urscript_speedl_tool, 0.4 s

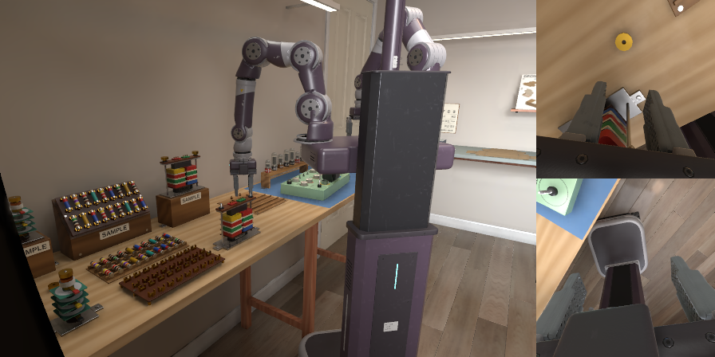R 394 195 1428, 0 100 0, 99 0 15, 94. L -92 370 1195, 1 100 0, 99 -1 14, 42. Base. Camera 498, 0 26 97, 100 0 0

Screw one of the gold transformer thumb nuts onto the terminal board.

speedl(in_tool([0.000, 0.000, 0.000, 0.00, 0.00, 0.00]), a=5) # right
rq_move(0) # right
speedl(in_tool([0.059, -0.016, 0.145, 0.00, 0.00, -0.57]), a=5) # left
rq_move(142) # left
set_base([0.000, 0.000, 0.000])
